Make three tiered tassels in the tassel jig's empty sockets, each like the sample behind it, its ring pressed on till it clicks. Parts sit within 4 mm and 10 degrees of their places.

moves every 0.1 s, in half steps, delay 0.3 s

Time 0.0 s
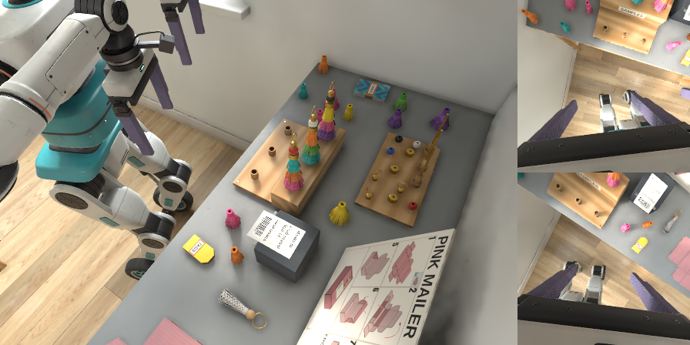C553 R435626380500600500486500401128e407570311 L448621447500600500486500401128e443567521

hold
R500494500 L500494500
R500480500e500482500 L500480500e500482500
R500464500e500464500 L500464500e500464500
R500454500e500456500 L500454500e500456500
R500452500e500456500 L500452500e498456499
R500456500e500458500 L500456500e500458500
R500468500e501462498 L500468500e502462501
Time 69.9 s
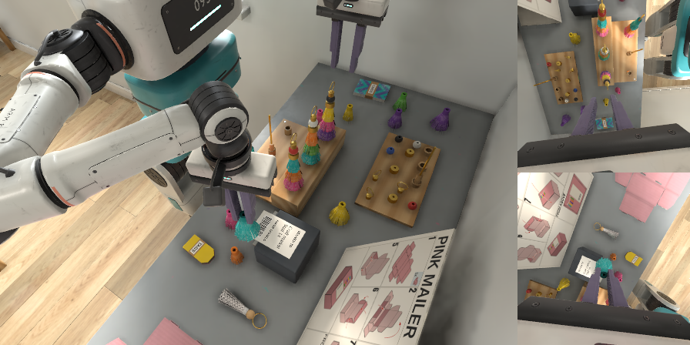C553 R484634333500600499406500533016e419568299 L546621415504600509411499545033e555561483

R516484604501526498500 L574550537518484492500e502510494
R516486607503524500500 L570554542517484493500
R516490607503524500500 L567556545517482493500
R517492605502526501500 L563556547517482493500
R517494605502526501500e588468566 L562556548517484496500
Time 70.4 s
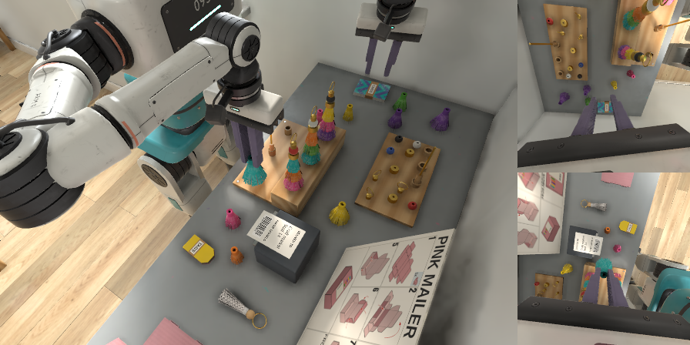C553 R488628362500600499416500554016e442561306 L568634425507596526404499529033e556565482

R519498606501522498500 L559556551517484496500
R519504604501518498500 L556556551517484496500
R518512595501512498500 L555556550514486496500
R517522584503506500500 L555558550511488496500
R511534557 L550556546507494498500
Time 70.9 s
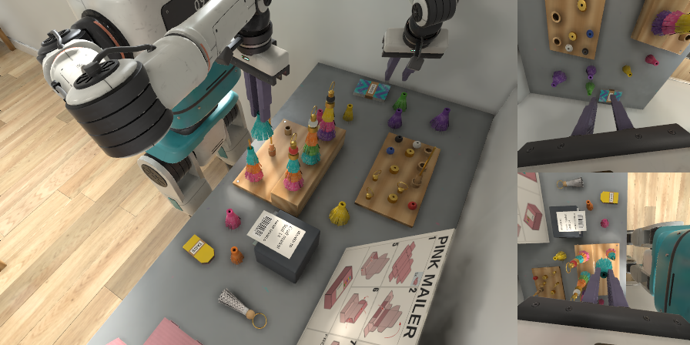C553 R493627391500600499430500571016e467554325 L585649438505590543401499512033e557573478

R505544531 L543552539504498498500e500524494
R502548510501500498500 L529542528e500518497
R502544501 L517532514e500514497
R500532500 L506522505498500499500
R500518500 L502514501
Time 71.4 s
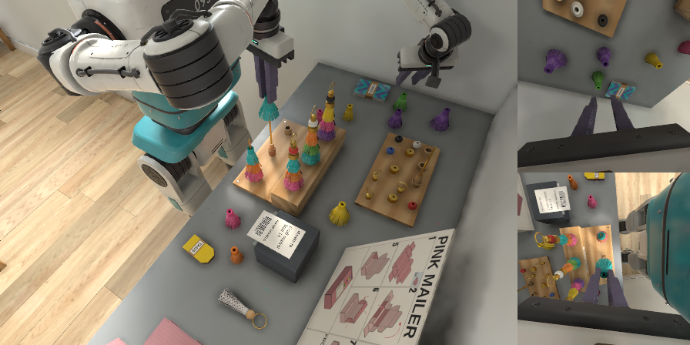C553 R496636408499600500433500574016e477557336 L598664451502586550400500504033e557582475

R498508499
hold
R500500500
hold
L500502500500500500497
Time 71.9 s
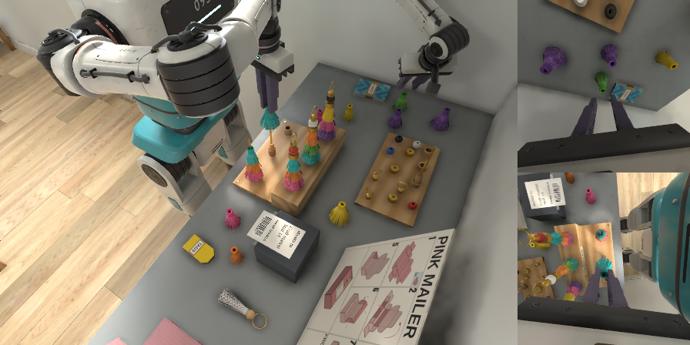C553 R496642408500600500433500574016e478560336 L600669452502587550400500504033e557583475

R499506502 L498510499500500500496
R497512500 L498520499
R497514500 L500528500
R500518500 L500532500500500500497
R500530500 L498526499
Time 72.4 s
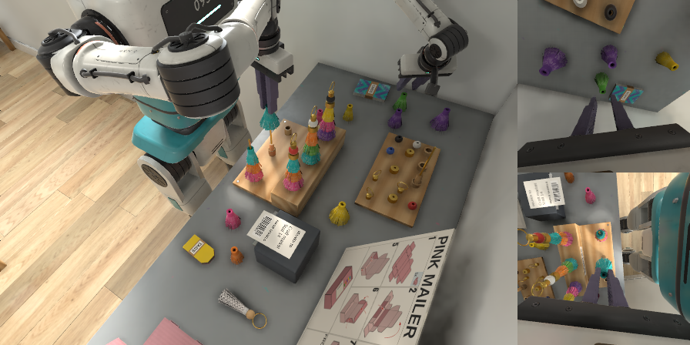C553 R496643408500600500433500574016e478560336 L600671452502587550400500504029e557584474

R500542500 L498518499
R500560500
R500574500 L500502500
R500578500
R500574500
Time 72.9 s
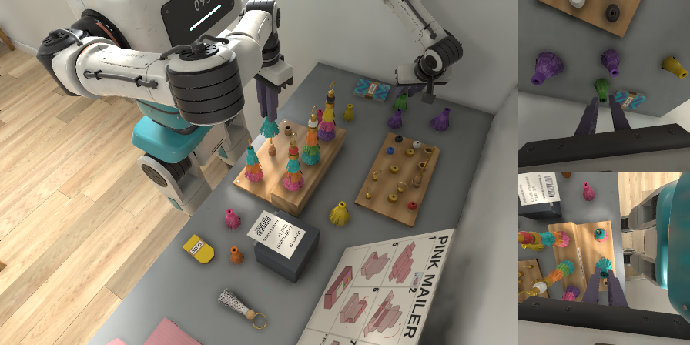C553 R496653408500600500433500574016e480566337 L599677452502587550400500504026e556588473

R500558500e508526509
R500540500
R501520498
R500506500
hold
